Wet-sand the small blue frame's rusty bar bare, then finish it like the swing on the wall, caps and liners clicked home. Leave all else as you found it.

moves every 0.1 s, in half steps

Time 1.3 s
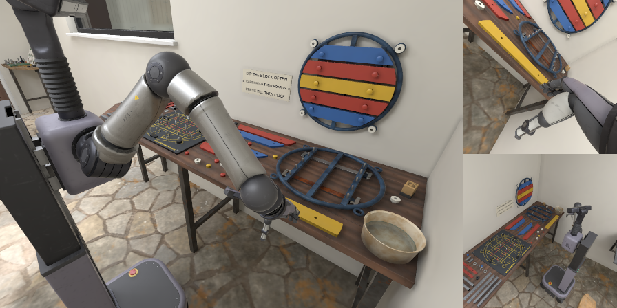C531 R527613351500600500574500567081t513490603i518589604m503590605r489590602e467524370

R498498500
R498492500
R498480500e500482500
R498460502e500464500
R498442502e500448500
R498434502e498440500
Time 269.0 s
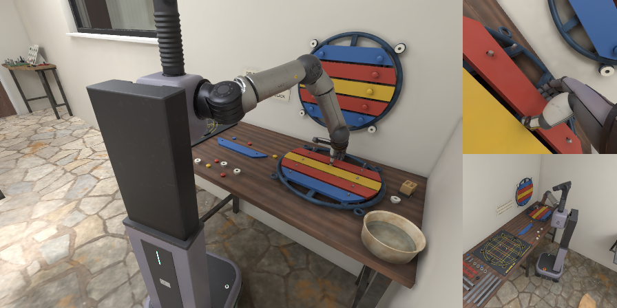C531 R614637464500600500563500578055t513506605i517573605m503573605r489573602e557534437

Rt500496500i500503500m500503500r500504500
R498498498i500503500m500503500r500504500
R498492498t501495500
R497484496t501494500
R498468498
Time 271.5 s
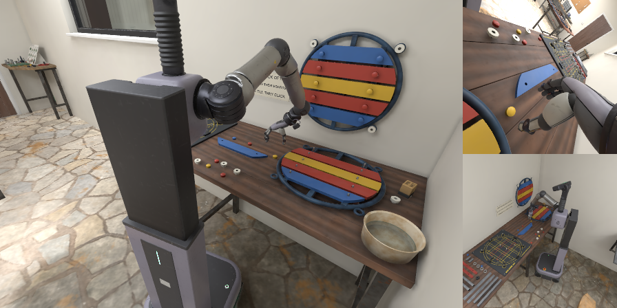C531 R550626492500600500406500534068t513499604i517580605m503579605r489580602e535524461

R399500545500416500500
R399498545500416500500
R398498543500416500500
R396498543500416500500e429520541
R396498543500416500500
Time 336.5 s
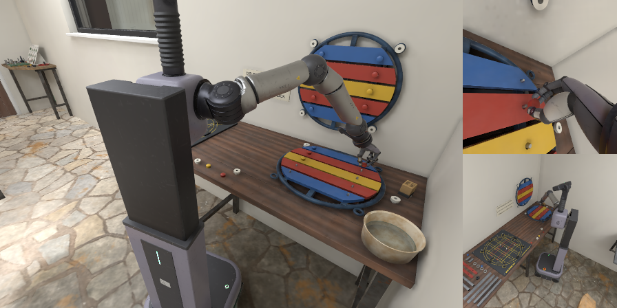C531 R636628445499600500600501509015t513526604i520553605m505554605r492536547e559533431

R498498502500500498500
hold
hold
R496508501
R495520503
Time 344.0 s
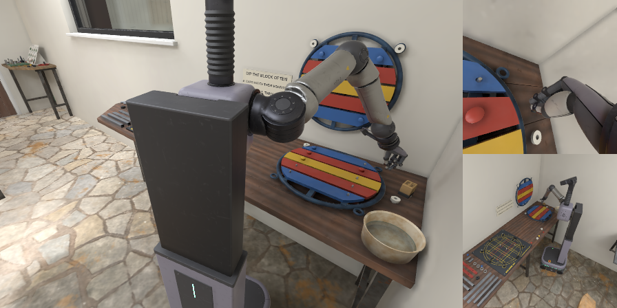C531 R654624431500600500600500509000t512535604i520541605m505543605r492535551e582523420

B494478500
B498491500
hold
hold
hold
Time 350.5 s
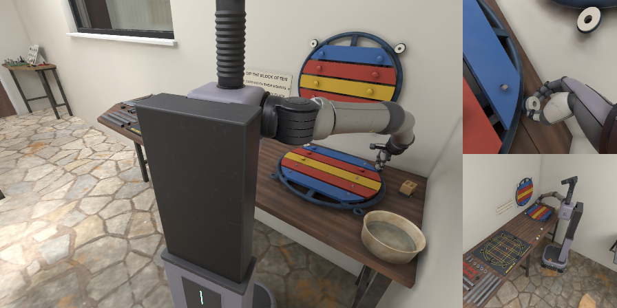C531 R662638456499600498542502591023t512521604i520556605m506556605r492536546e603558395

hold
hold
R498498498
hold
Rt502514496i499493499m499494498
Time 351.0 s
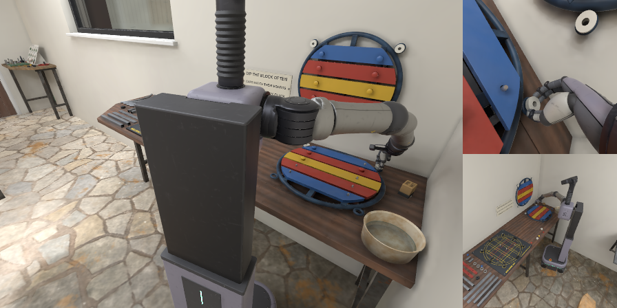C531 R662638456500600500542500591023t512521604i520556605m506556605r492536546e604557394

R498500498t501505499i500498499m500498499
R498502498t500499500i500501500m500501500
Rt500498500i500502500m501502500
Rt500497500i500503500m500503500
Rt500496500i500504500m500504500
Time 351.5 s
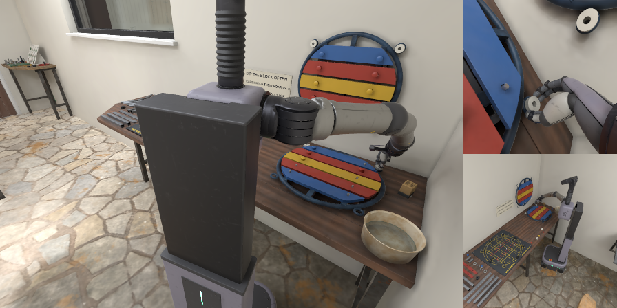C531 R662639456500600500542500591028t512519604i520559605m506559605r492536546e604558394

R496496501t500495500i500505500m500505500r500499504
R496486499r500499505
R496474499t501506500i499496500m500496500r500498508
R497476496t501506500m499496500r500499506
R498486498i500495500m499495500
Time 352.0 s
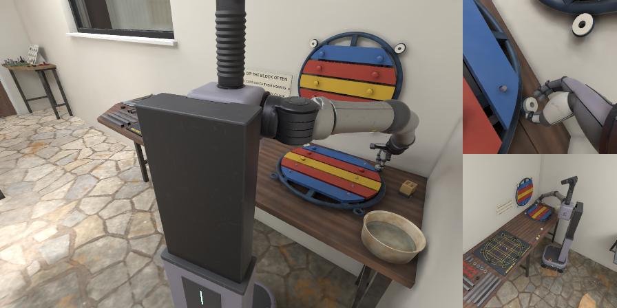C531 R662636456500600500542500591028t512519604i520560605m506560605r492534554e604556393

Rt500504500i500495500m500495500
Rt500504500i500496500
Ri500495500m500496500
Rt500504500i500495500m500495500
Rt500504500i500495500
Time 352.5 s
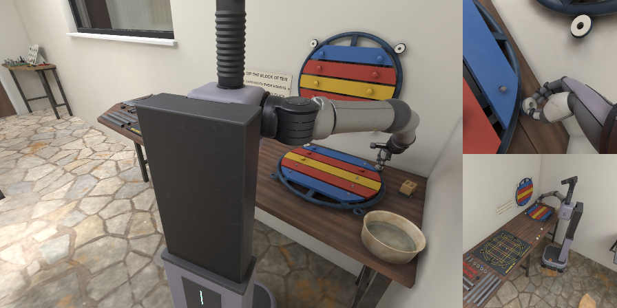C531 R662636456500600500542500591016t513524604i520553605m505553605r492534555e604555393

R498498498t500504500i500495500m500495500
R498502498t500504500m500496500
R498510498t500504500
R498530498t500505499i500497499m500498499
R496548499t500502500i500499500m500499500
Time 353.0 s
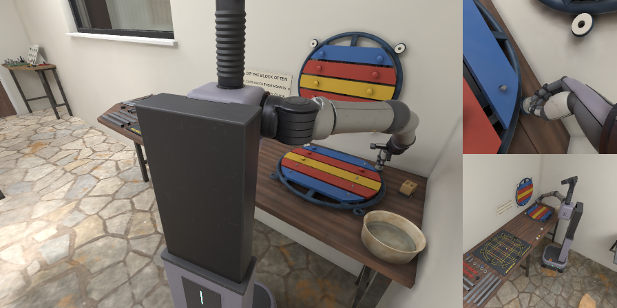C531 R662637456500600501542499591005t513530604i520547605m505548605r492534555e604556393

R496552499t500505498i500498499m500497499
R496544499t501511496i499496499m500495498r500500497
R498510500496498501500t502516493i498492497m499492496
R498478498
R496470493t502511495r500500498
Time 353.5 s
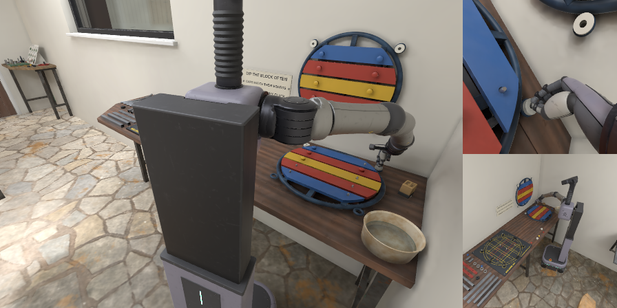C531 R662637457500600501542499591000t513538601i519543604m505543603r492534553e604557394

R495470493m500496498r500500498
Rt500493503i501504501m501505502r500500503
R494488499
Ri501503501m501504502
hold
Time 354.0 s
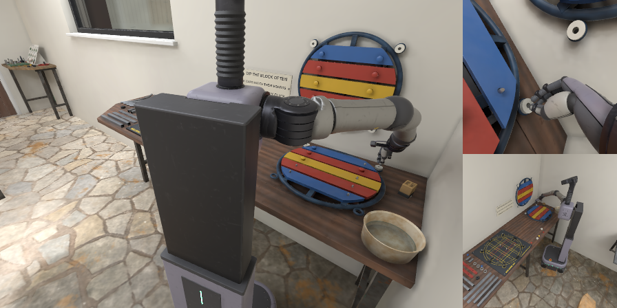C531 R661634456500600500542500591002t513533604i520547605m505547605r492534555e604553392

hold
hold
R496496501
R496496501
hold
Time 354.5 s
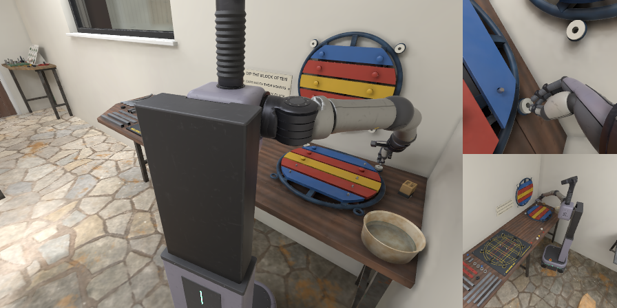C531 R662634456500600500542500591003t512532604i520547605m506548605r492534555e604553392

hold
hold
R493488483500510500500t500491500i500509500m500509500
R486480462500522500500t500486500i500513500m500513500
R476480429500536500500
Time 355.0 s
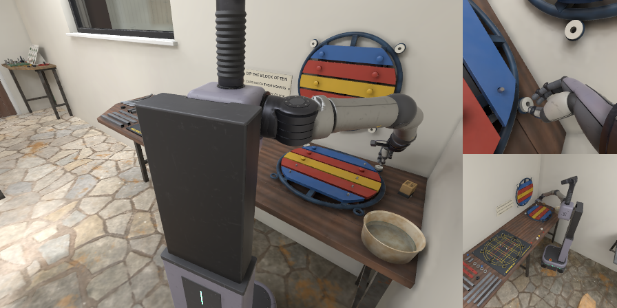C531 R661633454500600500545500589017t512525604i520554605m506555605r492534555e605550390

R464488403500546500500
R455496374500556500500
R450498351500564502500
R450498330500572500500
R450496320500576500500
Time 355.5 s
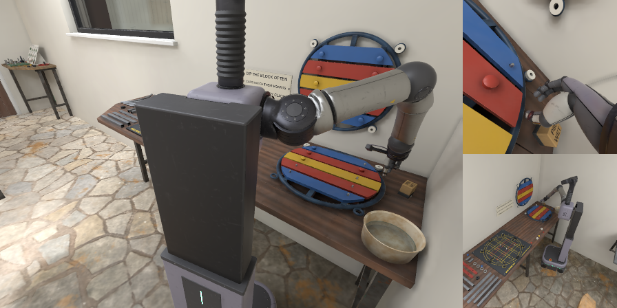C531 R653632432500600501574500567030t512518604i520560605m506561605r492534555e602529384

R450496318498576500500e469426508
R448496319498576500500
R448500329498574500500
R451506345498570498500
R461520375498562498500
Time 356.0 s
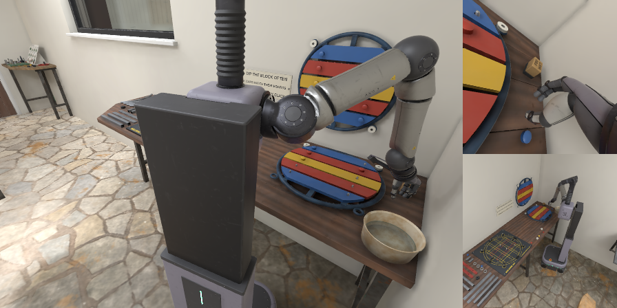C531 R643632397500600501597500523030t512518604i520560605m506561605r492534555e597518384

R473540414498554500500
R484544450498540500500
R491532477
hold
R496504499498504500500
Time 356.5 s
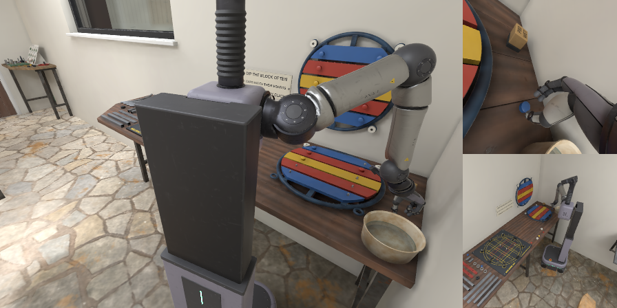C531 R640638386500600501600500497030t512518604i520560605m506561605r492534555e599522386

hold
hold
hold
hold
hold
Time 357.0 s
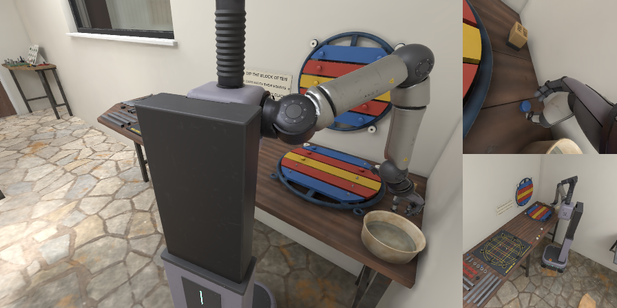C531 R640638386500600500600500496030t512518604i520560605m506561605r492534555e599522387

hold
R500500502
hold
hold
hold
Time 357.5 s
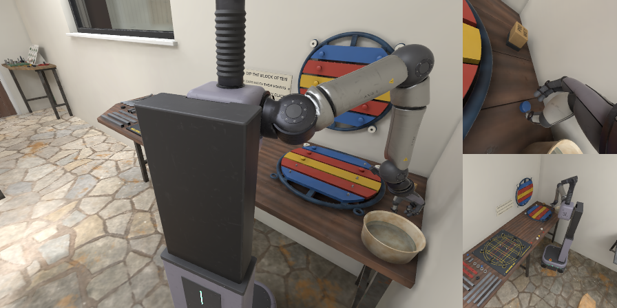C531 R640638386500600500600500496030t512518604i520560605m506561605r492534555e599523387

R498500500
R496510501
R496520501
R498528502
R498530502t500504500i500496500m500496500
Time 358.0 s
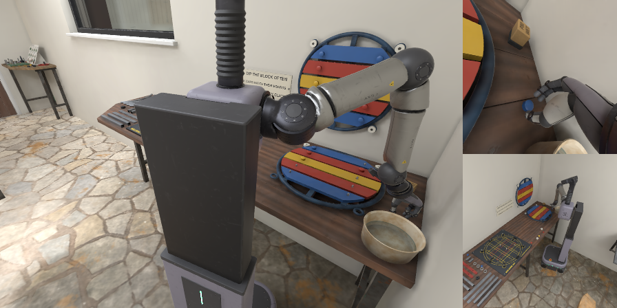C531 R640640386500600500600500496030t512518604i520560605m506561605r492534555e600525387

R498524502t500505500m500495500
R498518500i500495500
R498510500t500504500i500495500m500495500
Rt500503500
Rt500499500i499500500m499500500
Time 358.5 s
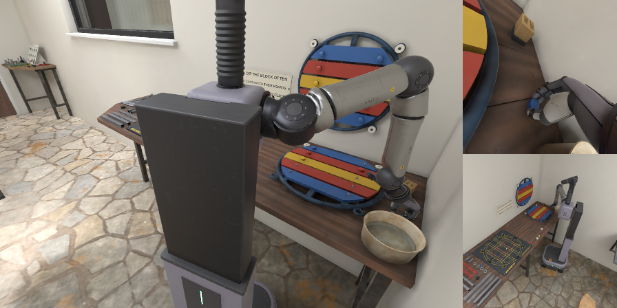C531 R640645386500600500600500496018t513523604i520554605m506554605r492534555e601528387

Rt500504499i500498499m499499499
Rt501510497i499496498m500496498r500500497
R498498500t501513496i499494498m500494497
R498494500m500495498
R498486502t501511497i499494499m500494498r500500498
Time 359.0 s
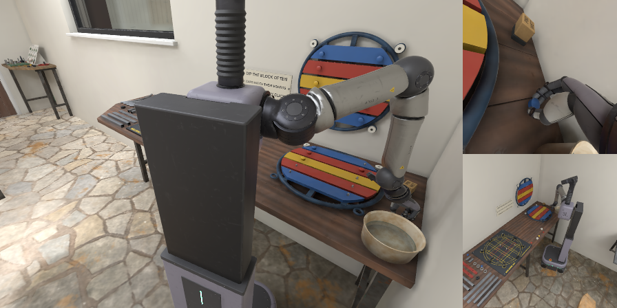C531 R640645386500600500600500496015t513526603i519553605m505553604r492534552e601529387

R500466510500496500500r500500498
R501446524500490500500r500500498
R503442555500484500500r500500498
R505448585500482500500
R507460619500480500500r500501498
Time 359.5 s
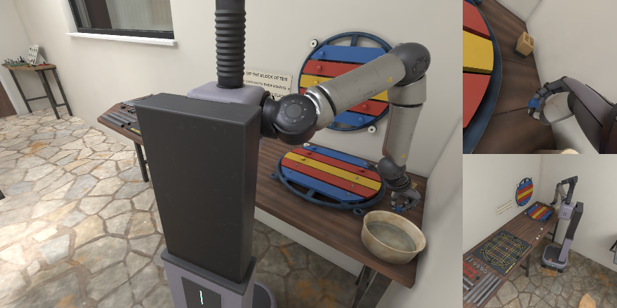C531 R640637393500600500600500503015t513525604i519553605m506553604r492534550e598521390

R510468643500478500500
R511472657500478500500
R510474661500476500500r500501499
R508474664502476500500
R508474664502476500500
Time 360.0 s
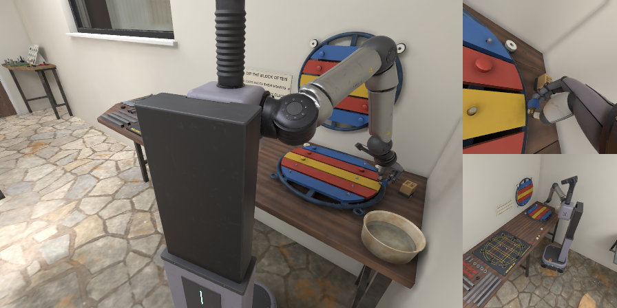C531 R643631422500600500598500518015t513525604i519553605m506553604r492536548e590520409

R508474662502476500500
R509474657500478500500
R506476644500480500500
R504480622500482500500
R501494579
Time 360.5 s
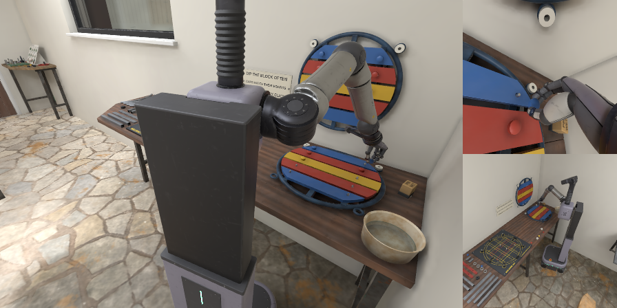C531 R645626452500600500595500532015t513525604i519553605m506553604r492536547e580525424

R500508541
R499512515
hold
hold
hold
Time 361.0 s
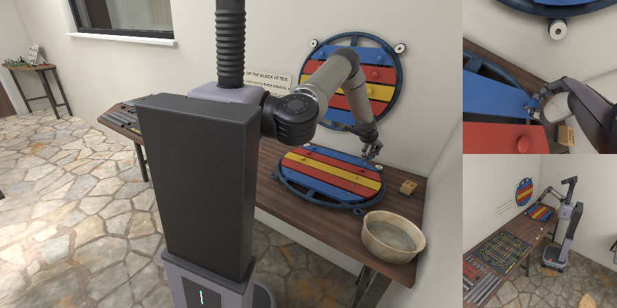C531 R645628457500600500594500535015t513525604i519553605m506553604r492536547e580528427

hold
hold
R500498498
R499498496
hold
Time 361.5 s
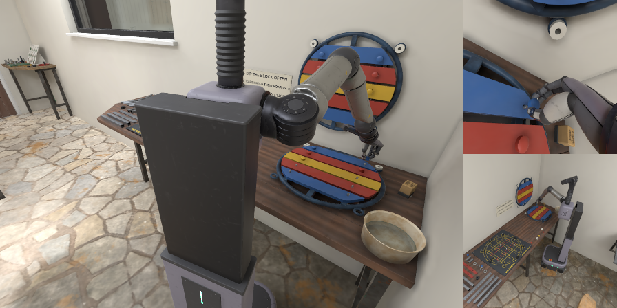C531 R645628457500600500594500535015t513525604i519553605m506553604r492536547e580528426

hold
hold
R496508499
R496518499
R496524501
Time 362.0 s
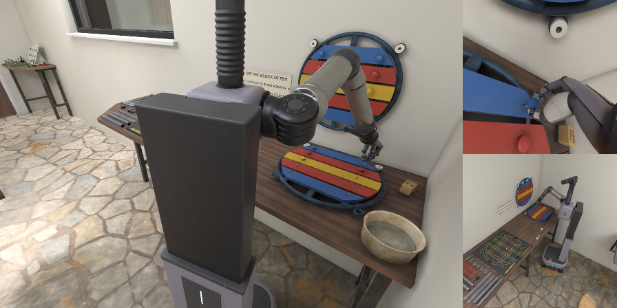C531 R645629457500600500594500535015t513525604i519553605m506553604r492536547e580529426

R498524500
R498520500
R498516498
R498510498
hold
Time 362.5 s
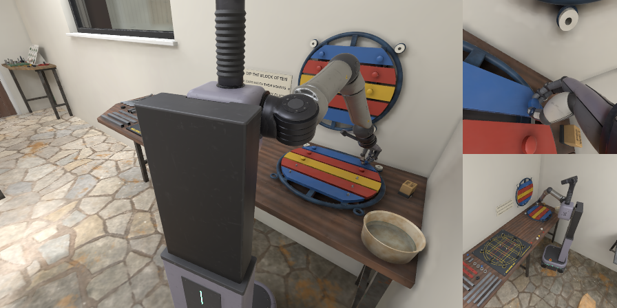C531 R645633457500600500594500535015t513525604i519553605m506553604r492536547e581532427

hold
hold
hold
R498500498t500505499i500497499m500497499
R498502498t500499500i500499500m500499500
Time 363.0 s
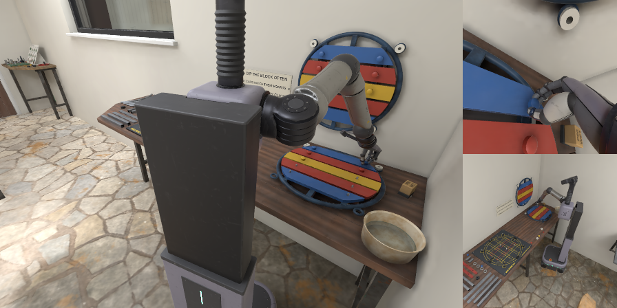C531 R645634457500600500594500535015t513525604i519553605m506553604r492536547e581532427

Rt500499500i500502500m500502500
Rt500498500i500503500m500503500
Rt500497500i500504500m500504500
R498496500t500497500
R498480498i500504500m500503500r500499503
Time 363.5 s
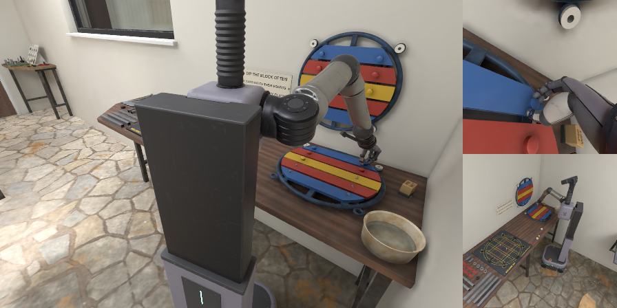C531 R645634457500600500594500535022t513522604i520557605m506557605r492536547e581533427

R500466498t500504501i500496500m500496501r500498508
Rt500504501
Rt500504500
R498494498500498500500t500505500i500495500m500494500
Rt500505500i500495500m500494500
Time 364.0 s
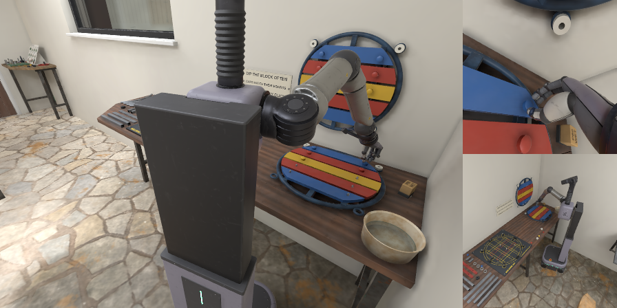C531 R645630457500600500594500535015t513525604i520553605m506553606r492534555e581530426

Ri500495500m500494499
Rt500505500i500495500m500494499
Rt500505500i500495500m500494500
Rt500505500i500494500m500495500
R498502498t500505500i500495500
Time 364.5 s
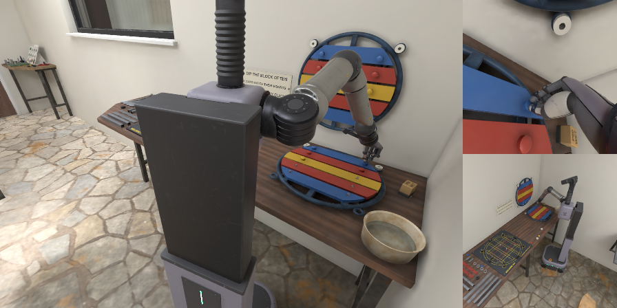C531 R645630457500600500593500536000t513533605i520545606m506543606r492534555e581529426

R498510498t500503499i500498499m499498499
R498530498t500508497i499496498m499496498r500500499
R498546500t501511496i499494497m499495497r500500497
R498546498t501509497i499497499m500496499
R498538498
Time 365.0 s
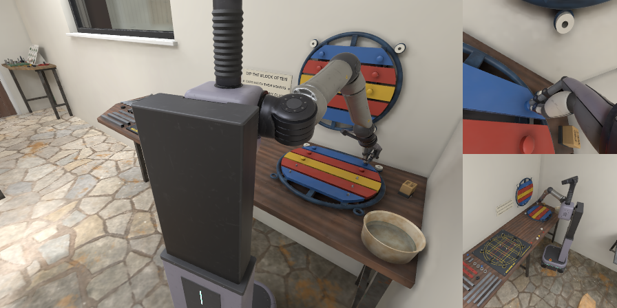C531 R645632457501600501593498536000t512534604i519539605m505540604r492534553e582532426

R500506498r500500498
R499476496r500501498
R499468496
Rm500499499
hold
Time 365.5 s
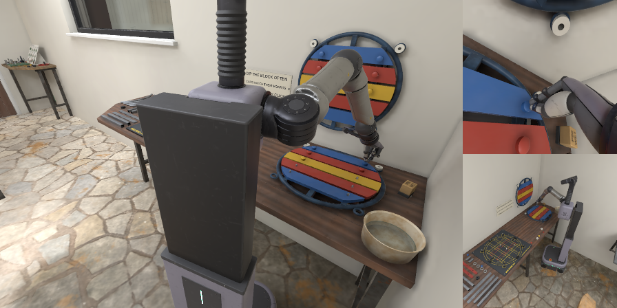C531 R646629457500600500593500536000t512534604i519541605m505540605r492535551e581528426

Rt501510497m499497498
Rt501512496i499496498m499496498r500500499
Rt501512496r500500498
Rr500501498
Rt501508497i500498499m500497498r500501498
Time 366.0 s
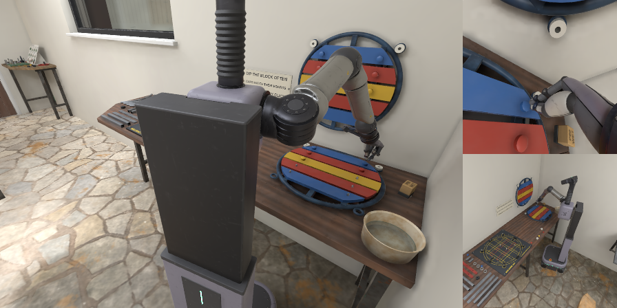C531 R645628457500600500593500536000t512535604i519540605m505541605r492535549e581528426

Rt501503499i500501500m500499500r500500499
Ri501501500m501500500r500499502
Rm500499500r500499503
Rm500499499r500499503
Ri500501500r500500502
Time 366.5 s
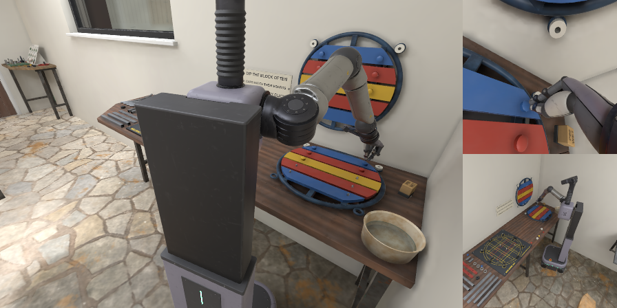C531 R645628457500600500593500536000t512534605i520540605m505541605r492534551e581528426

Rt500504499
Rm500499500r500500501
Rt500504498
hold
hold
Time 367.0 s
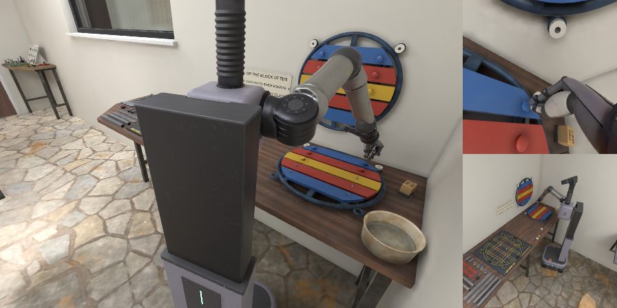C531 R645628457500600500593500536000t512534604i519540605m505541605r492534552e581528426

R498478500t500505498
R498462500r500500499
R498462500
hold
hold
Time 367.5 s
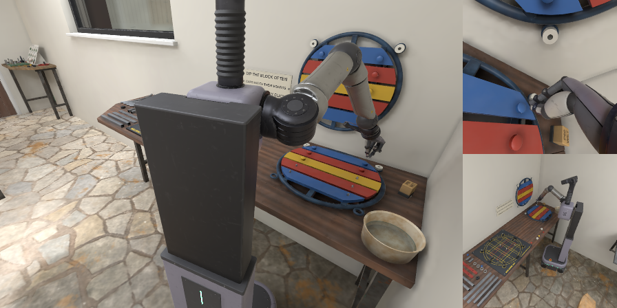C531 R645623457500600500593500536000t512534604i519540605m505541605r492534551e579524425

hold
hold
B498503502
Ri501501500 B491510509
B481520519
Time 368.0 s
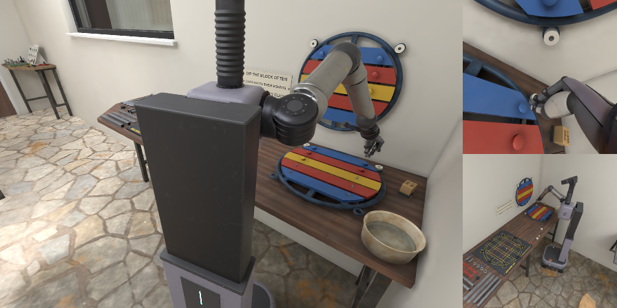C531 R644624458500600500593500536000t512534604i520539605m505541605r492534551e577524425

R489492498 B471530528
B463538535
B458543541
B456544543
B456543542
